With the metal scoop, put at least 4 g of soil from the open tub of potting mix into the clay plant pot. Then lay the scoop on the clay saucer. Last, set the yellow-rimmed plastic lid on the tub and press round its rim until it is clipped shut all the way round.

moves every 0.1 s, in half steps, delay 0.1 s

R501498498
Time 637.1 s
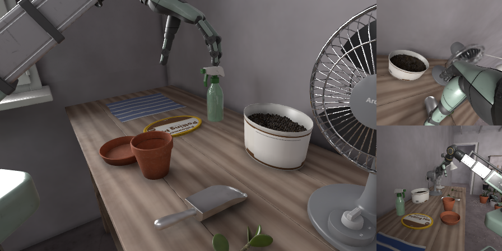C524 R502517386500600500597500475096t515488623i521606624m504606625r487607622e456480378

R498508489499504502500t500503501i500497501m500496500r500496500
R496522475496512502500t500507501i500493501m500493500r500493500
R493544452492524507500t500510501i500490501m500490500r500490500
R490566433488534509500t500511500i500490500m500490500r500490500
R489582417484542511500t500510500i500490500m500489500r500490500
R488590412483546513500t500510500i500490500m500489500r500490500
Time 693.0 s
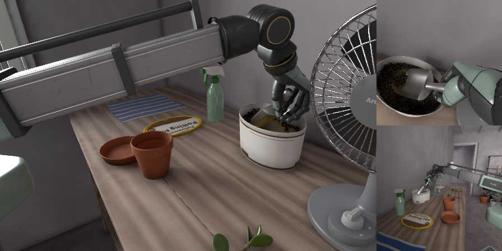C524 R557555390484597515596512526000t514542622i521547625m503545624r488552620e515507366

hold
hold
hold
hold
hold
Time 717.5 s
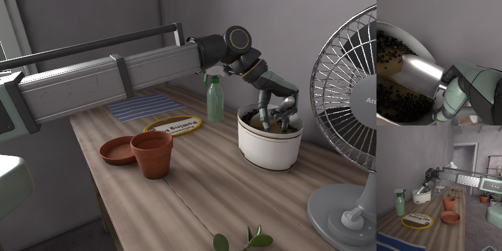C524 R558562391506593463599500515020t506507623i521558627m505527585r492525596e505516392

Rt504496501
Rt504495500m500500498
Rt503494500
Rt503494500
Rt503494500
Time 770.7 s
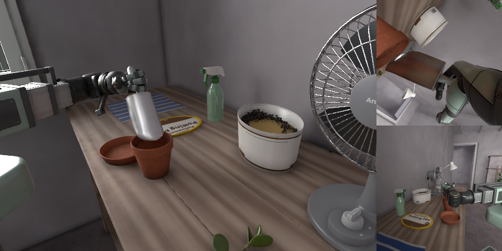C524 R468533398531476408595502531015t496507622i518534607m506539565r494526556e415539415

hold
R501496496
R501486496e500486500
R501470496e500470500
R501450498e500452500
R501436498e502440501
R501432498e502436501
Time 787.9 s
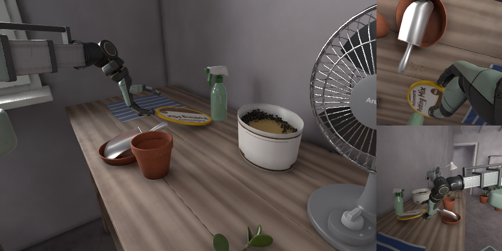C524 R468564459594532514469595495058t515510624i521583626m504583625r487584622e418518434

R497478500508498452500
R500480500508500452500
R500484500508500452500
R502484501507500450500
R503486502507500450500
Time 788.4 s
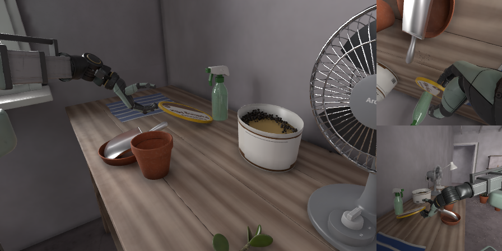C524 R468560459599501515499600500058t515510624i521583626m504583625r487584622e410525432

R506484502507500453500
R514472505506500465500m501501500
R524458508
R537444510
R545438513
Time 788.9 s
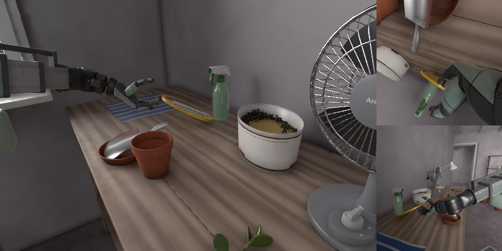C524 R470554461596476515524597504058t515510624i521583626m505583625r487584622e406533433

R549438514m499501501
R551442515
R538460509
R522476504
hold
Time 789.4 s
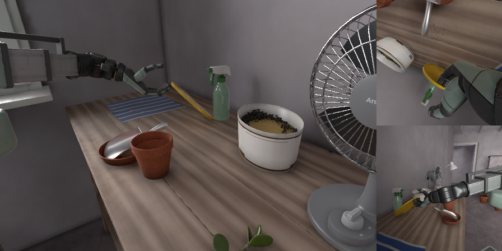C524 R479543464596476515524597504058t515510624i521583626m504584626r487584622e414523436

Rm500500499
hold
hold
R503504500
R504508498
R506512499
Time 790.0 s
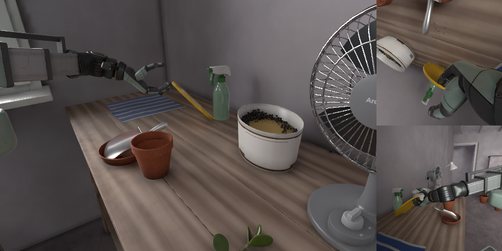C524 R479542464596475515524597504058t515510624i521583626m504584625r487584622e414523436

R508512499500500503500
R514508501498500516500
R519504501495500534500
R522498504494500545500
R522496504492498551500
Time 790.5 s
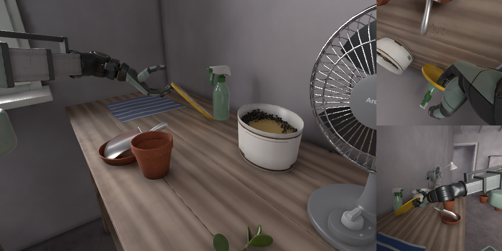C524 R481545464597482515518598503058t515510624i521583626m504584625r487584622e417523437

R525496503494498552500
R526498505492500554500
R526498505492500554500
R526500505491500553500
R528502503492500551500
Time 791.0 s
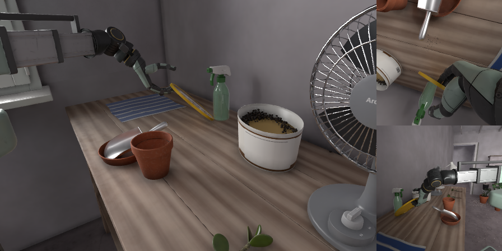C524 R486547466596522515478598497058t515510624i521583626m504584625r487584622e432506441

R528504503492500551500
R529504504494500552500
R526506505493500550500
R520504503495500536500
hold
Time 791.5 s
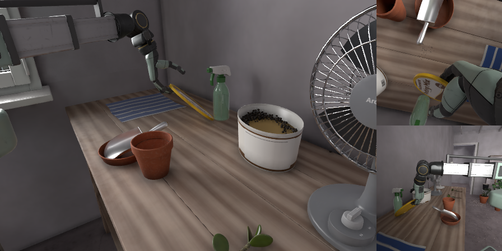C524 R490549467584552513448585492058t515510624i521583626m504584625r487584622e447499445

R504500498498500509500
R502498497
hold
hold
R500500497t500504500i500497499m500497500r500497500
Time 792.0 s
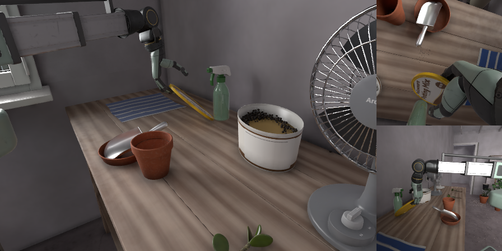C524 R492550467579560512440580491058t515510624i521583626m504584625r487584622e453498446

R497502498t500505500i500496499m500495500r500495500
R495504496t500505500i500495500r500495500
R494504495t500504500i500495500m500495500r500495500
R494504495t500504500i500495500m500495500r500495500
R494504495t500504500i500495500m500495500r500495500
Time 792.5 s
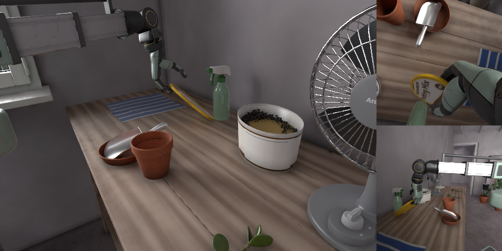C524 R491550467579560512441580491047t515516624i521578625m504579625r487579622e452498446

R494504498t500504500i500496500m500495500r500495500
R494504498t500504500i500496500m500495500r500494500
R495504496t500504500i500496500m500495500r500494500
R495504496t500504500i500496500m500495500r500494500
R494504495t500504500i500496500m500495500r500494500
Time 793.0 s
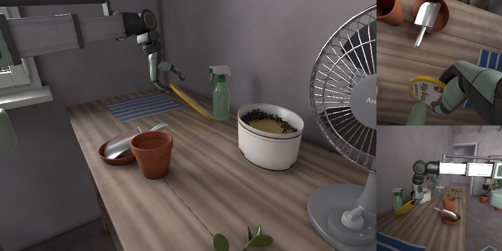C524 R489552466579560512441580491034t515522624i521571625m504570625r487570622e451499446

R494504495t500504500i500496500m500495500r500494500
R494504495t500504500i500496500m500495500r500494500
R495504496t500504500i500496500m500495500r500494500
R494504498t500505500i500496500m500495500r500494500
R494504498t500505500i500496500m500495500r500494500
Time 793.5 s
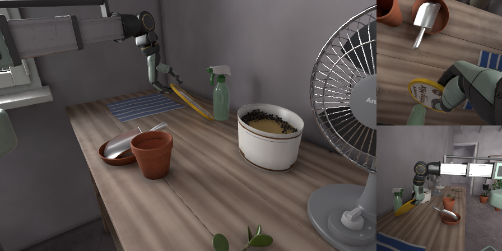C524 R488553466579560512441580491021t515527624i521564625m504562625r487560622e450500445

R494504498t500505500i500496500m500495500r500494500
R495504496t499505500i500496500m500495500r500494499
Rt499505500i500496500m500495500
Rt500505500i500496500m500495500
Rt500505500i500495500m500496500
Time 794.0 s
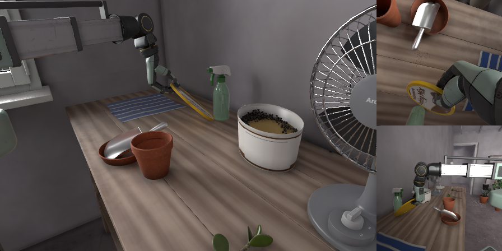C524 R487554466579560512441580491006t515535625i521558625m504555625r487551621e449501445

Ri500495500m500499500
Rt500500499i500495500
Rt501510496i500496498m500496498r500497500
Rt503527489i499488494m501491496
Rt505540479i498481490m501488494
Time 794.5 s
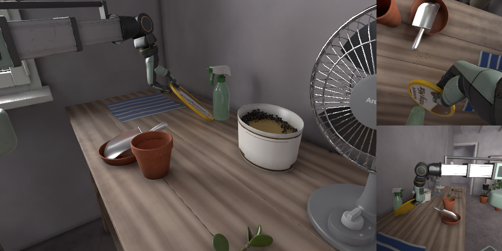C524 R487554466579560512441580491001t515537624i521553626m504552626r487550621e449501445

R500498497t506541476i498478488m501487493r502494497
Ri498477488r502493497
Rr501494497
Rt503540476m497486492r500496498
hold
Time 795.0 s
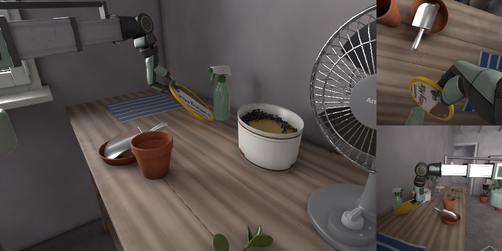C524 R487554466579560512440580491000t517540624i521553625m508551625r488547621e448501445

hold
hold
hold
hold
R489496494495494494500
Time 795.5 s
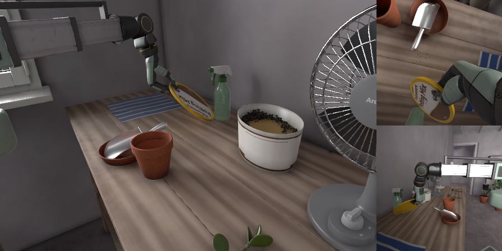C524 R487554466579560512440580491000t516540624i520554625m505550625r487546620e448501445

R473494490487488488500
R449490485475478479500
R432488477467472473500
R425486470464468468500t503539477i499476487m500488493
R429484455466466465500
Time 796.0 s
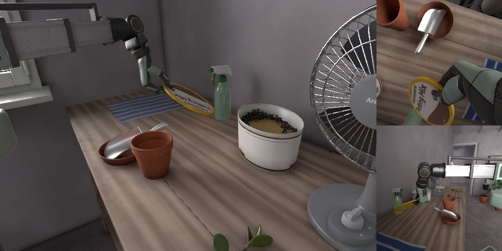C524 R480553464583554514449583477000t516541624i520554625m505550625r487546620e439503445

R454480431476470462500
R482478407487474460500m497487492
R513476388500482463500
R535478379509486467500
R549480377516490472500
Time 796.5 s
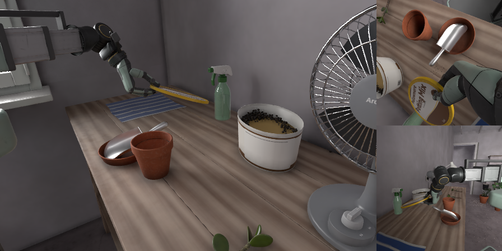C524 R472549451591535524479587456000t517541624i520554625m507551625r487546620e420507431

R556482380517490473500
R562486382517490473500
R568492384518490476500
R575500389517492477500
R580508392515492479500
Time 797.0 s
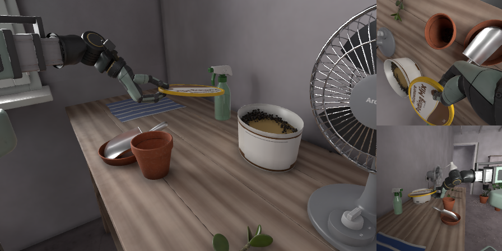C524 R484545428593514534499594465000t517541624i520554625m506551625r487546620e421511403

R588516398514492481500
R591522403513492482500
R598526408513492485500
R601532413513492485500
R603534417512492487500t502538478r501496499
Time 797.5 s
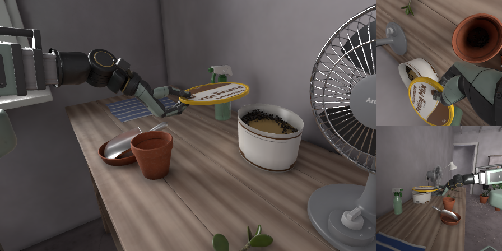C524 R502548407591496541515596476000t517541624i520554625m506551625r487546620e433520379

R602536419512492487500
R589530429510492490500
R570524442509494492500
R543514465
hold
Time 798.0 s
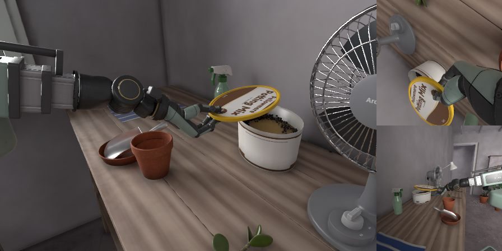C524 R520554393588486546523596484000t517540624i520554625m506550625r488546621e446528366

hold
R502498497
hold
hold
hold
R503510502494504505500
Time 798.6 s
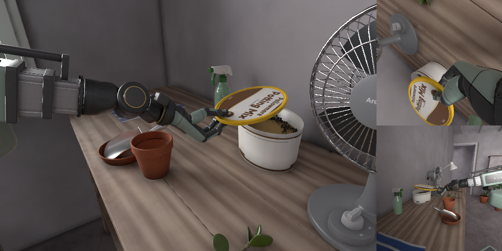C524 R521554392588485546524596485000t517540624i520554625m506550625r488546621e447529366

R502520507489506512500t501538478
R504528508488508513500
R504528505490506510500
R502526501495504506500
R500522500t501538478i498475486r501496498
